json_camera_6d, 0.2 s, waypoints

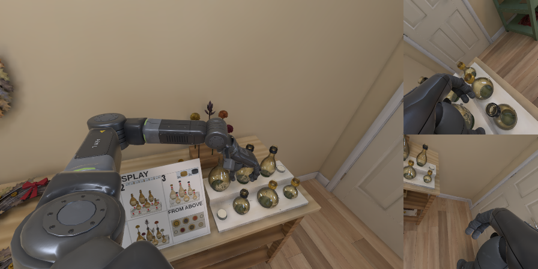R 533 241 60, 0 80 60, 30 -57 76, 43, tips 15 18 124, 24 76 126, 7 76 125, -10 40 66, -21 39 60. L 147 155 602, 0 80 60, -100 5 -7, 52, tips 15 -14 124, 23 -80 125, 6 -80 125, -10 -40 66, -22 -39 60. Base. Head 43 37. Camera 1495, 0 -80 -60
{"right": {"position": [0.533, 0.241, 0.060], "rotation": [-0.954, -0.180, 0.241, 0.301, -0.575, 0.761], "gripper": 0.043, "thumb": [0.015, 0.018, 0.124], "index": [0.024, 0.076, 0.126], "middle": [0.007, 0.076, 0.125], "ring": [-0.010, 0.040, 0.066], "little": [-0.021, 0.039, 0.060]}, "left": {"position": [0.147, 0.155, 0.602], "rotation": [0.089, 0.601, -0.794, -0.996, 0.054, -0.071], "gripper": 0.052, "thumb": [0.015, -0.014, 0.124], "index": [0.023, -0.080, 0.125], "middle": [0.006, -0.080, 0.125], "ring": [-0.010, -0.040, 0.066], "little": [-0.022, -0.039, 0.060]}, "base": [0.000, 0.000, 0.000], "head": [0.751, 0.645]}

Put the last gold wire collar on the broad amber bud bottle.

{"right": {"position": [0.533, 0.241, 0.060], "rotation": [-0.953, -0.180, 0.244, 0.303, -0.572, 0.762], "gripper": 0.042, "thumb": [0.015, 0.018, 0.125], "index": [0.024, 0.075, 0.126], "middle": [0.007, 0.076, 0.125], "ring": [-0.010, 0.041, 0.066], "little": [-0.021, 0.039, 0.059]}, "left": {"position": [0.093, 0.066, 0.604], "rotation": [0.334, 0.570, -0.751, -0.943, 0.203, -0.265], "gripper": 0.052, "thumb": [0.015, -0.013, 0.124], "index": [0.023, -0.081, 0.125], "middle": [0.006, -0.080, 0.125], "ring": [-0.010, -0.041, 0.065], "little": [-0.021, -0.039, 0.060]}, "base": [0.000, 0.000, 0.000], "head": [0.747, 0.645]}
